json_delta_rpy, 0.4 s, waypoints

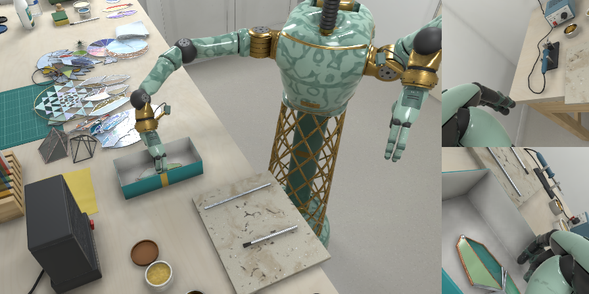R 471 -360 28, 10 -8 -99, 68 74 1, 34, tips 13 7 96, 13 71 96, 5 37 62. L 415 202 267, 0 0 -100, -100 0 0, 81, tips 13 10 103, 18 -89 104, 3 -89 105. Camera 1049 79 791, -66 -27 -70, -36 93 -3

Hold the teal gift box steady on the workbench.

{"right": {"position": {"x": 0.4, "y": -0.2, "z": -23.9}, "rotation": {"roll": -0.2, "pitch": 0.2, "yaw": 0.0}, "grip": 0.49, "thumb": {"thumb_x": -0.3, "thumb_y": -4.2, "thumb_z": -1.1}, "index": {"index_x": -0.2, "index_y": 4.3, "index_z": 0.2}, "middle": {"middle_x": 0.2, "middle_y": 0.1, "middle_z": 0.6}}, "left": {"position": {"x": 1.3, "y": -0.3, "z": -0.5}, "rotation": {"roll": 0.0, "pitch": 0.1, "yaw": 0.0}}}
